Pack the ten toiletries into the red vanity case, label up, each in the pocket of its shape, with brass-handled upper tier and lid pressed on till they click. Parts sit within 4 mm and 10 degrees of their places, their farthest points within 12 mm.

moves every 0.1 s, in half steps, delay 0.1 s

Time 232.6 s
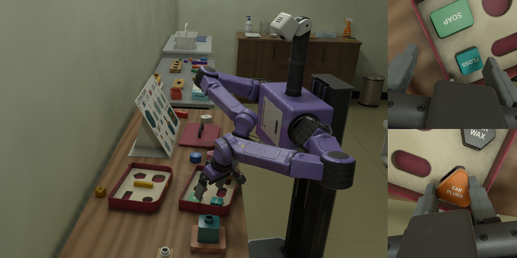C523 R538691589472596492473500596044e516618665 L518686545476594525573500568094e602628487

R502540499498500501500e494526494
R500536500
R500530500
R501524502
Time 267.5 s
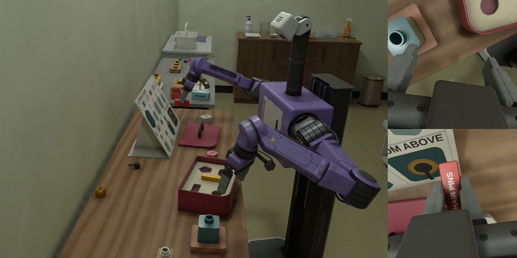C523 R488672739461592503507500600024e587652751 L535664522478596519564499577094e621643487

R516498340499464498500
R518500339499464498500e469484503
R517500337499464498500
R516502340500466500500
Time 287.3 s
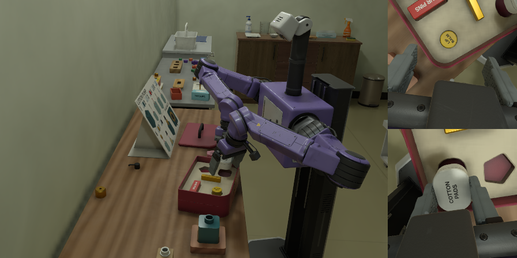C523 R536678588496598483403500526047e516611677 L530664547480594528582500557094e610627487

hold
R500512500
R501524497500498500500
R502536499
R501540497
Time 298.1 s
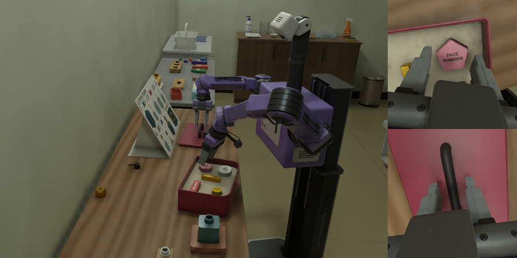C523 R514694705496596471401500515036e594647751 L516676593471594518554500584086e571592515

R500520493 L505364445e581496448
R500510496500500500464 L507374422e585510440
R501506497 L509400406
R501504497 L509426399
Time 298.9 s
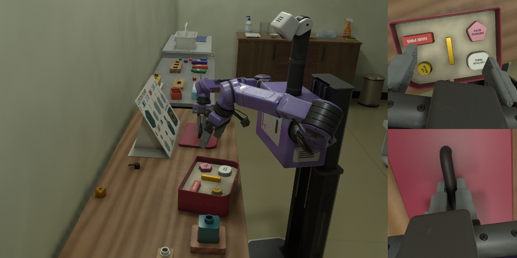C523 R514697704496596471401500515014e594647751 L518650572471594519554500584094e591596501

hold
hold
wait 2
R498488501 L500498486
R500470500 L502496466
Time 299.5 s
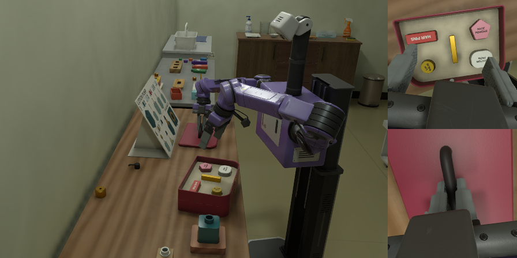C523 R514697704496596471401500515014e594647751 L518650570471594518554500584094e593597500

R500432493 L505494430
R501398480500502500500 L510494396e552566455
R503376460 L513496368
R503374438500502500500 L514500355e563602450
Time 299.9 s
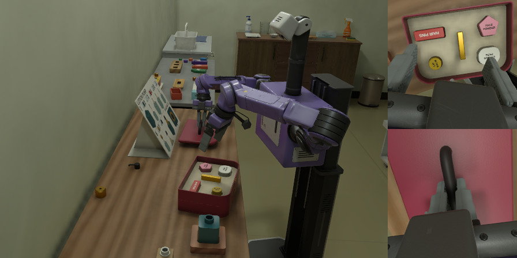C523 R514689703496596471401501515014e593646751 L519649562471594518554500584094e597602496

R505388411500502500500 L514500348e561604458
R505408390500502500500 L514502348e555602467
R508434371 L512502357
R510454360498502501500 L512502371
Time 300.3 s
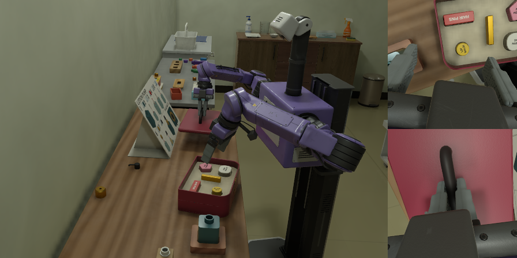C523 R514671692495596472401500517014e584642752 L521648540471594519554500584094e607618489

R511474355498504501500 L509502399
R510488353 L507502429
R511496350 L505500459
R510498349499502498500 L501500480
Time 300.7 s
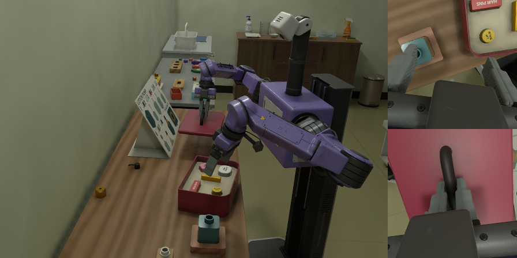C523 R515666670495596472402500519014e567635750 L522649522471594519554500584094e612627487

R510498349
R510498349497504499500e368450413
R510500349
R510500349498504501500
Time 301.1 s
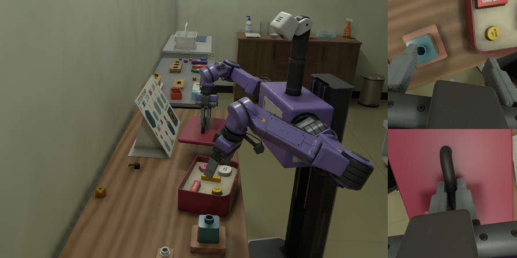C523 R517666647495596472402501520014e546627741 L522649520472594518554500584094e613628487

R510498349
R510498349e404458365
R510498349498502501500e416466359
R510498349e430470355
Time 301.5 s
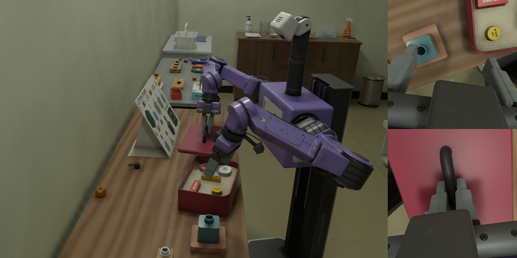C523 R518666623494596472402501522014e528619722 L522649520472594518554500584094e613628487

R508498350498504501500e444472350
R508500350e458476349
R509500347498504501500e471480347
R508502350e483486352
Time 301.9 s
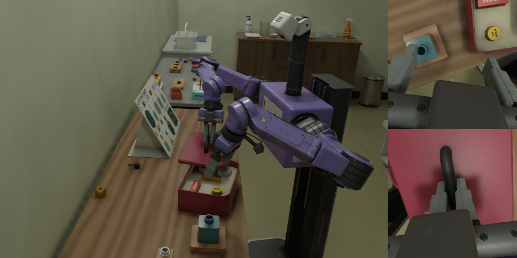C523 R519666600494596472403500523014e518614699 L522649520472594518554500584094e613628487

R507508363498504501500e492494362
R506516380
R504524414
R501528447
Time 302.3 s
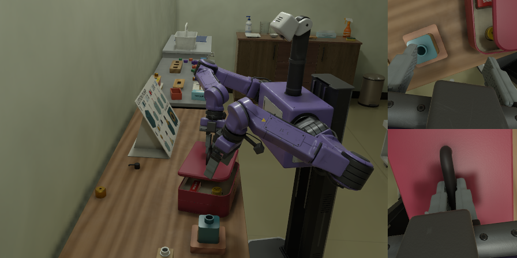C523 R521667578493596473403501525014e516613677 L522649520472594518554500584094e613628487

R498522475
hold
hold
hold
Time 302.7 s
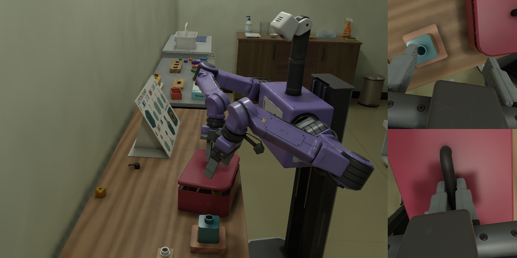C523 R521671571493596472403500525014e516614670 L522649520472594518554500584094e613628487

R500498500
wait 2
R501506502
R504514502
R504520502
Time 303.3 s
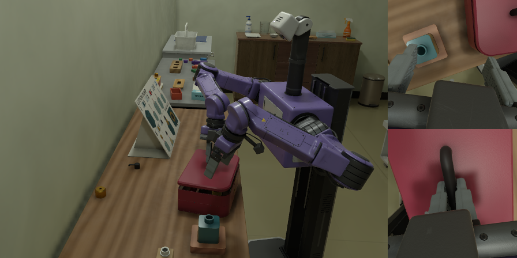C523 R521671571493596472403500525014e516614670 L522649520472594518554500584094e613628487

R504520502
R501518502
R501516502e496516500
R500518500
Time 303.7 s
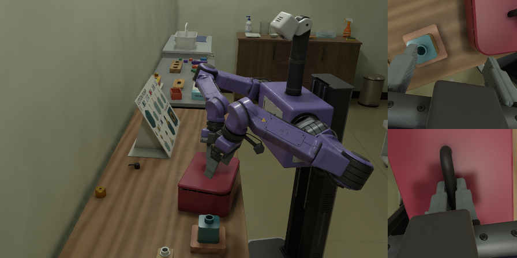C523 R521674571493596472403500525014e516615670 L522649520472594518554500584094e613628487

R500520500
R500524500
R499532498
R499532498
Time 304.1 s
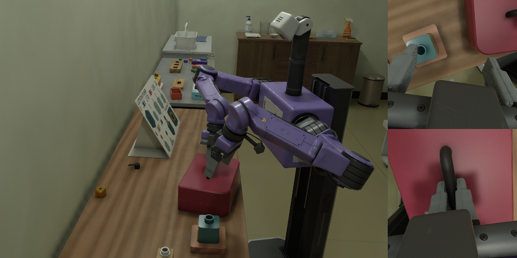C523 R522676571493596472403500525014e515617670 L523648520471594518554500584094e613628487

hold
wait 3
R499538498
R498544497
R498546497
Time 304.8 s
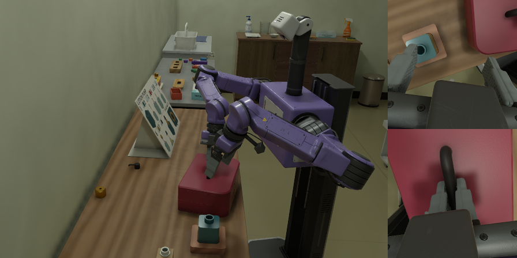C523 R522676571493596472403500525014e515617670 L523649520471594518554500584094e613628487

hold
hold
hold
R499530498
R500514500
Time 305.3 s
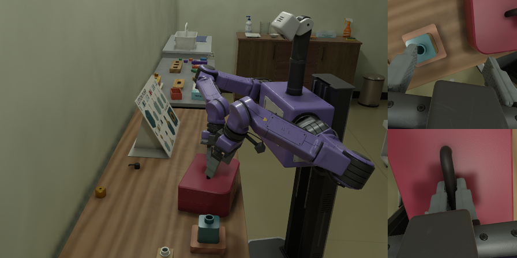C523 R522676571492595471403500525014e515617670 L523648520471594518554500584094e613628487

R500504500
R500496500e500500500
R500494500
hold
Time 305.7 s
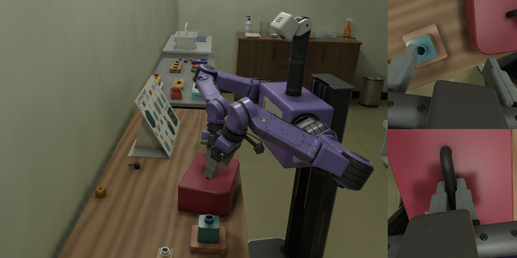C523 R522676571492595471403500525014e515617670 L522649520472594518554500584094e613628487

hold
hold
hold
R500498500502500499518
R500500500
